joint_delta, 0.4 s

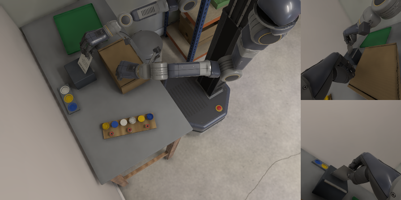R joints -59 -1 69 86 48 -13 -49, 575 -248 957, 64 0 -77, 77 1 64, 0, tips 15 42 122, 21 53 125, 4 54 124, -12 52 120, -28 52 110. L joints -33 10 8 84 29 -47 -32, 471 -86 934, 14 -29 -95, -65 69 -31, 0, tips 15 -41 124, 21 -51 125, 4 -49 125, -12 -51 122, -27 -53 110. Torso joints 728. Base. Camera 657 458 2026, -18 -31 -93, -85 53 -1

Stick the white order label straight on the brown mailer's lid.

R541499458492528506472500t501506498i499493497m500497498 L500493501425547570436500t501497499i499503499m500501500r500500500l500500500 T543
